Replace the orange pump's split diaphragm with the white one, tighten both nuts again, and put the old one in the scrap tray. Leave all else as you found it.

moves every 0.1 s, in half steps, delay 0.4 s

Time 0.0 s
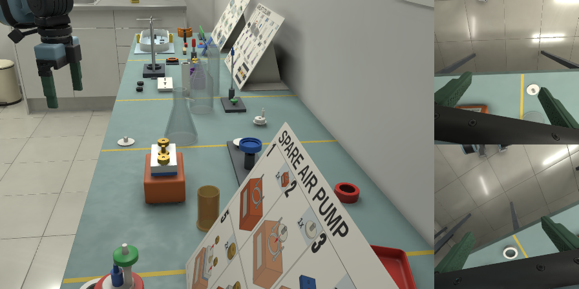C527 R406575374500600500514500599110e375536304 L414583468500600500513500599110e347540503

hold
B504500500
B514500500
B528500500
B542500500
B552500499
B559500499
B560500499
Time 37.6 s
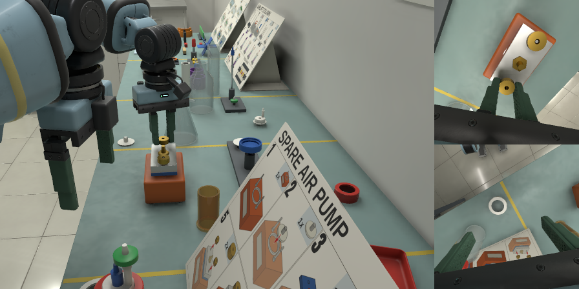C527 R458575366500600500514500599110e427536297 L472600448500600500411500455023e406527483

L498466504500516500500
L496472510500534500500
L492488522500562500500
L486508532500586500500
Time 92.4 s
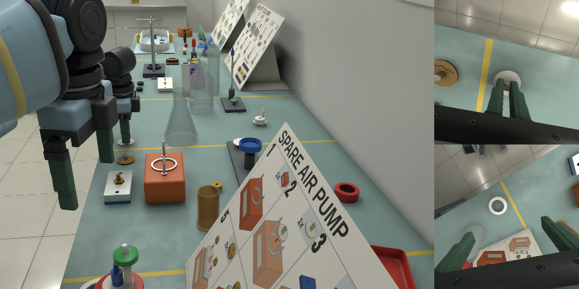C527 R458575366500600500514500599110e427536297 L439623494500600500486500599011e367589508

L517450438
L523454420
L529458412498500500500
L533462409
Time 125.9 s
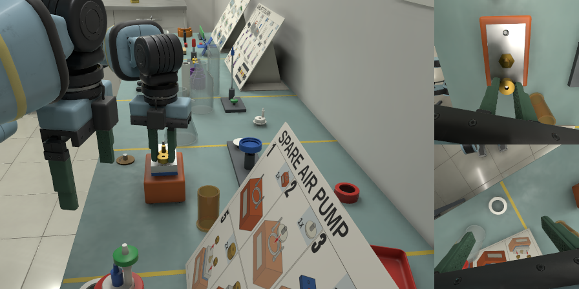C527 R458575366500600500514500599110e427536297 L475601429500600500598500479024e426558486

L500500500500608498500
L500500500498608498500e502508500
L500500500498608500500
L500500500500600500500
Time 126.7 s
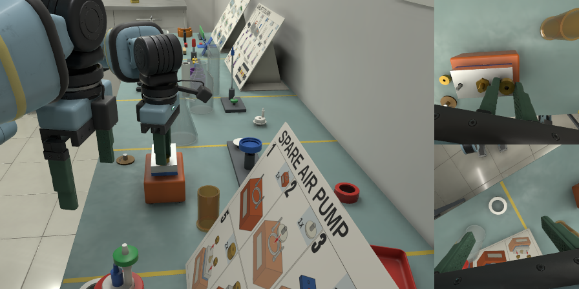C527 R458575366500600500514500599110e427536297 L475601429500600500475500403024e426560486

L500500500500500500510
L500500500500500500507
hold
hold
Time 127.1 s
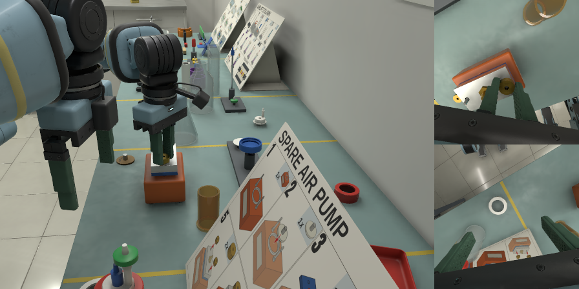C527 R458575366500600500514500599110e427536297 L475601429500600500450500414024e427560486

L500500500500492500500
L500500500500456500500
L500500500500416500500
L500500500500396500500e500500500
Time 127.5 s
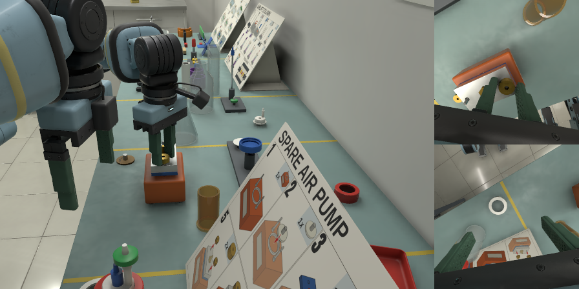C527 R458575366500600500514500599110e427536297 L475601429500600500449500414031e427560486

L500500500498392500500
L500500500498392500500
L500498500500394500500
L500500500500392502500e502494496
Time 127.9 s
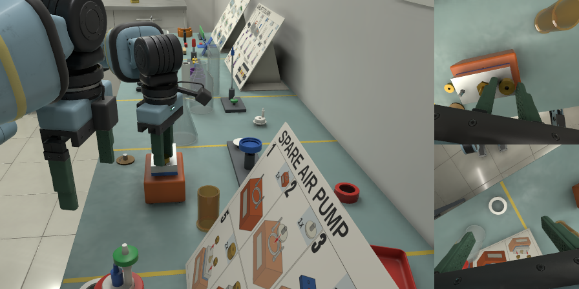C527 R458575366500600500514500599110e427536297 L475601429500600500480500402031e426559486

L500500500500392502500
L500500500500392502500e500498500
L500498500500392500500
L500500500500392500500
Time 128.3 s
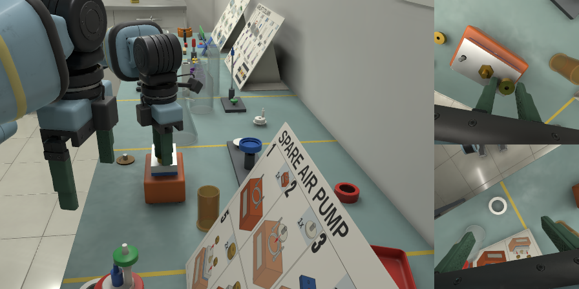C527 R458575366500600500514500599110e427536297 L475601429500600500556500417031e426558487

L500500500500394500500e498496500
L500500500500394502500
L500500500500392502500
L500500500500392500500e498494500
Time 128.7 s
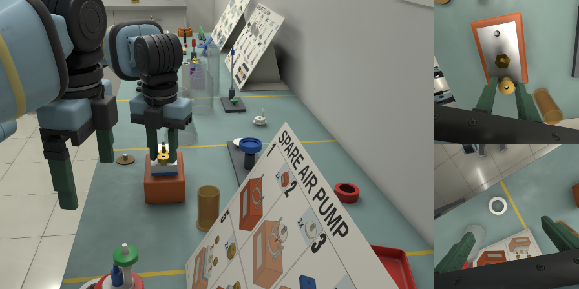C527 R458575366500600500514500599110e427536297 L475601429500600500599500484031e426557486

L500500500500392500500
L500500500498392500500
L500498500498392500500e498496500
L500500500500392502500
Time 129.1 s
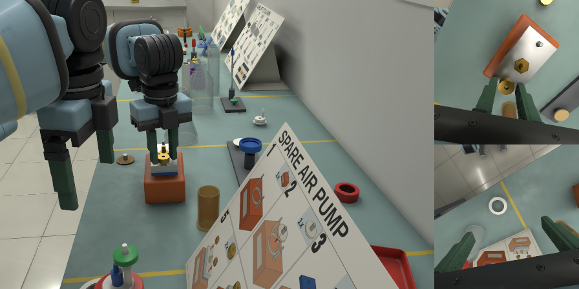C527 R458575366500600500514500599110e427536297 L475601429500600500580500560031e425555486

L500500500500392502500
L500500500500392500500e498494500
L500500500500392500500
L500502500500394500500
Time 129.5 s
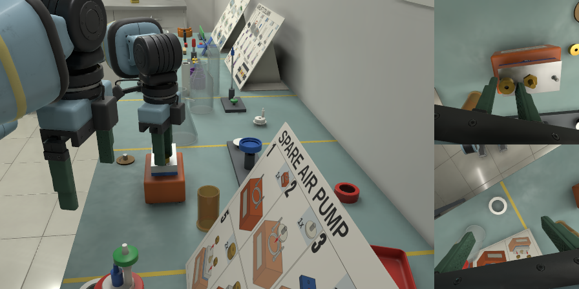C527 R458575366500600500514500599110e427536297 L475601429500600500513500599031e424554486

L500500500500394500500e498492498
L500498500500392500500
L500500500500398502500
L500500500498436500500e500496498
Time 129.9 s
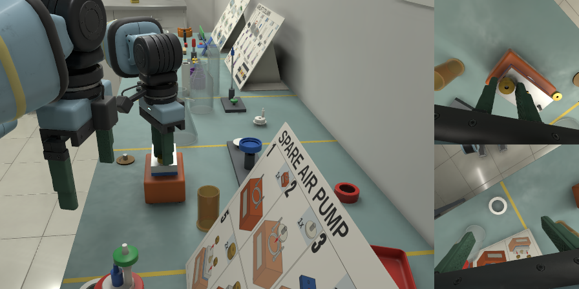C527 R458575366500600500514500599110e427536297 L475601429500600500437500577031e424553486

L500500500
hold
L500500500500500500500
hold
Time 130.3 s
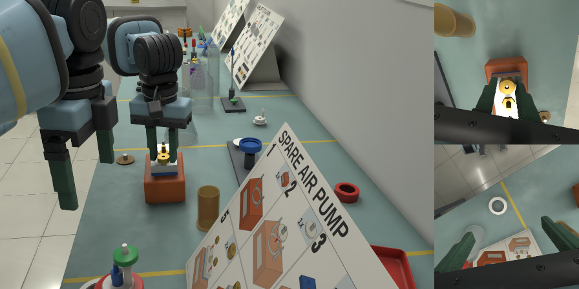C527 R458575366500600500514500599110e427536297 L475601429500600500400500504031e424550486

L500500500500500500469
hold
hold
hold
L500500500500508500500
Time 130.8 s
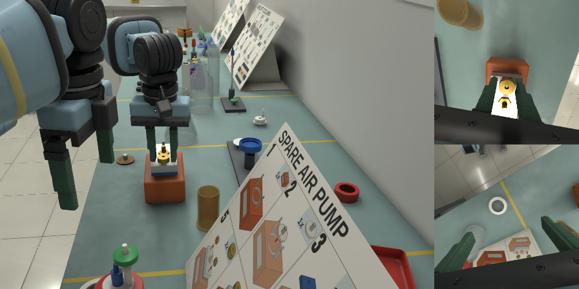C527 R458575366500600500514500599110e427536297 L475601429500600500400500500031e423551486

L500500500500546500500
L500500500500586500500e504508500
L500500500502602500500
L500500500500606498500
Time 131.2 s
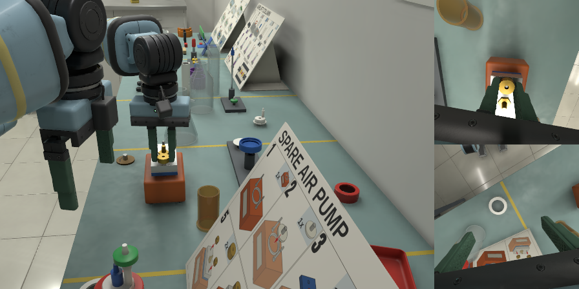C527 R458575366500600500514500599110e427536297 L475601429500600500400500501024e423551486

L500500500500608498500e504510500
L500500500500608500500
L500500500500608500500
L500500500500608498500e504510500
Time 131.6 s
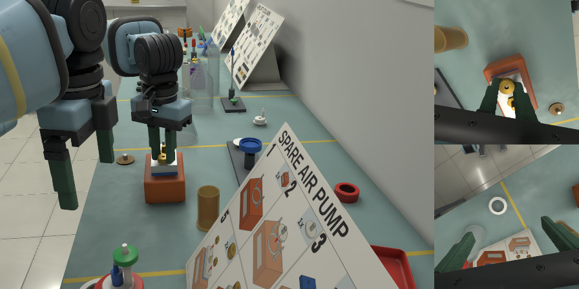C527 R458575366500600500514500599110e427536297 L475601429500600500413500550024e424552486

L500500500500608498500
L500500500500608498500
L500500500500608500500e504510500
L500500500500608500500
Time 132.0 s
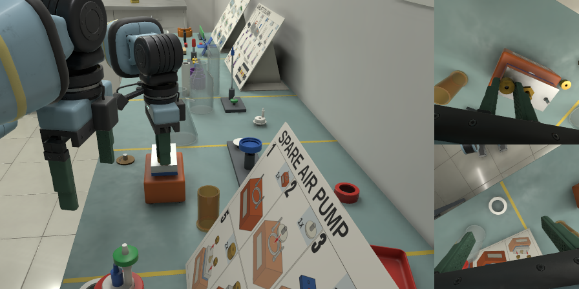C527 R458575366500600500514500599110e427536297 L475601429500600500476500597024e424553486

L500500500500608498500
L500500500500606498500e502506500
L500500500500608498500
L500500500500608498500e504512500
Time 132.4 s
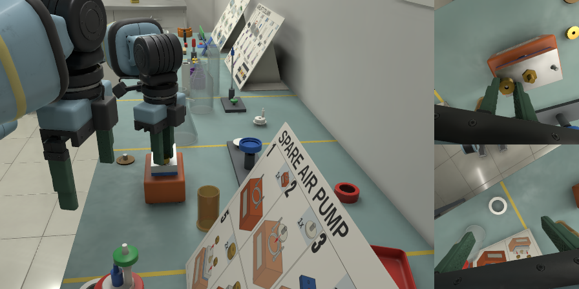C527 R458575366500600500514500599110e427536297 L475601429500600500562500578024e425556486

L500500500500608498500
L500500500500608498500
L500500500500608498500
L502500500500610498500e500506502
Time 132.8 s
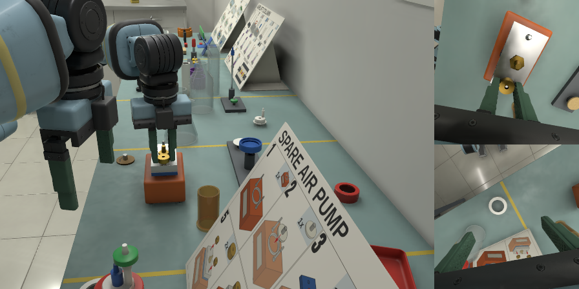C527 R458575366500600500514500599110e427536297 L475601429500600499600500510024e426557486

L502500500500608498500
L502500500500608496500e500512504
L502500500498608498500
L502500500498606498500
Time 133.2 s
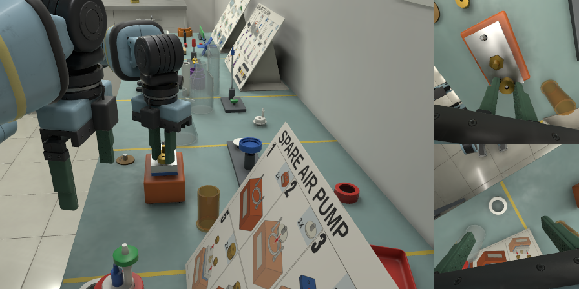C527 R458575366500600500514500599110e427536297 L475601429499600500582501443024e426558486

L502500500498606498500e500508502
L502500500500600498500
L502500500500564500500
hold
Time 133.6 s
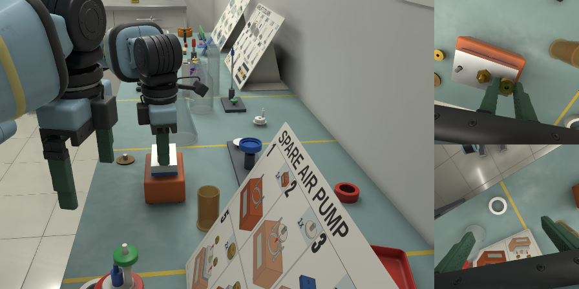C527 R458575366500600500514500599110e427536297 L475601429500600500515500401024e426559486

hold
hold
L502500500500500500510
L502500500500500500507
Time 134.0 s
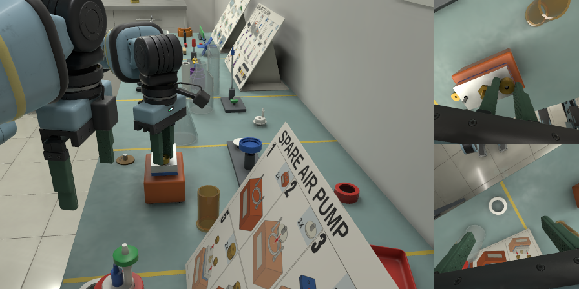C527 R458575366500600500514500599110e427536297 L475601429500600500451500413024e427560486

L500500500
hold
L498500500500474500500
L500500500500432500500e498500502
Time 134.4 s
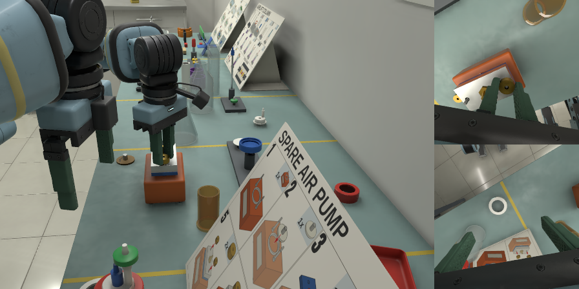C527 R458575366500600500514500599110e427536297 L475601429500600500449500414030e427560486

L500500500500404500500
L500500500500394500500
L500500500500392500500e498494500
L500500500500392500500
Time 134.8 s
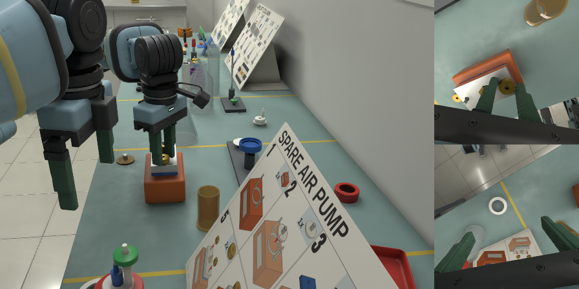C527 R458575366500600500514500599110e427536297 L475601429500600500456500410031e426560486

L500500500498392500500e500496498
L500498500498392500500
L500500500500394502500e500498500
L500500500500392502500
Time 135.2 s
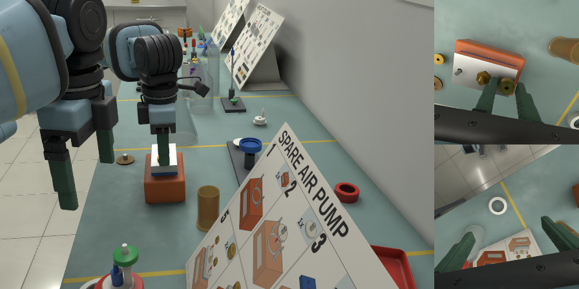C527 R458576366500600500514500599110e427536297 L475601429500600500539500408031e426559486

L500500500500392500500
L500500500500392500500e498496500
L500500500500392502500
L500500500500394502500
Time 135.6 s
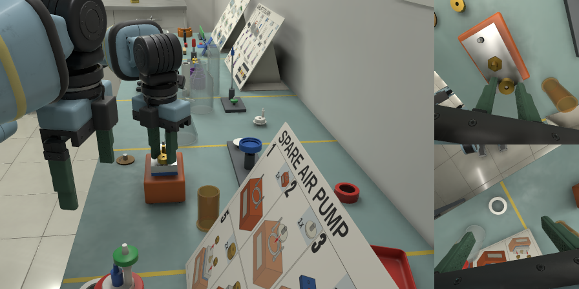C527 R458575366500600500514500599110e427536297 L475601429500600500593500464031e426558486

L500498500500394500500e498494500
L500500500500392500500
L500502500500392500500
L500500498498392500500e498494500
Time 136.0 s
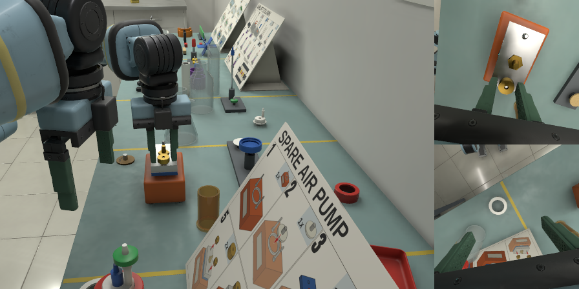C527 R458576366500600500514500599110e427536297 L475601429500600500594500533031e425557486

L498500500498392500500
L500500502500394502500
L500500500500392502500e500496498
L500498498500392500500
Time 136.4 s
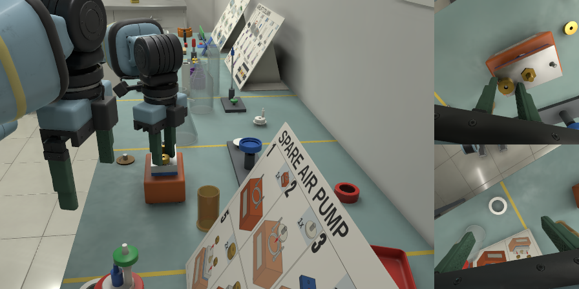C527 R458575366500600500514500599110e427536297 L475601429500600500542500591031e425555486

L500500500500394500500
L500498500500392500500e496490500
L500500500500392500500
L500502500500392500500e498496500
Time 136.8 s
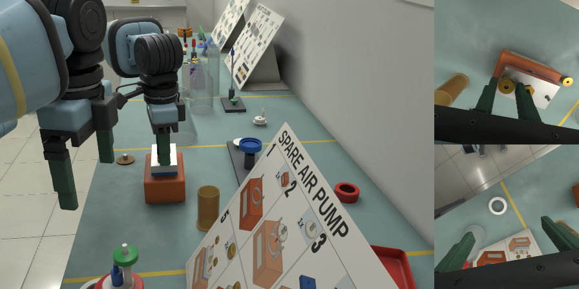C527 R458576366500600500514500599110e427536297 L475601429500600500463500593031e424553486

L500500500500416500500
L500500500498460500500
hold
L500500500500500500500
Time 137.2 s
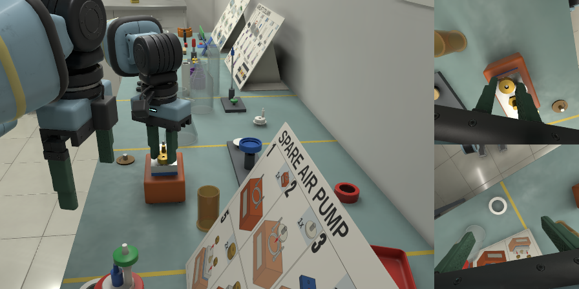C527 R458575366500600500514500599110e427536297 L475601429500600500407500538031e424551486

hold
L500500500500500500469
hold
hold
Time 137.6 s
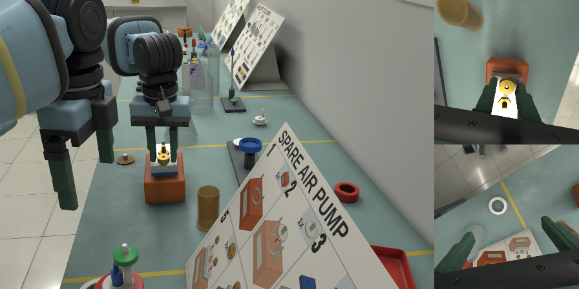C527 R458575366500600500514500599110e427536297 L475601429500600500400500500031e423551486

hold
L500500500500524500500
L500500500500566500500
L500500500500594500500e504508500
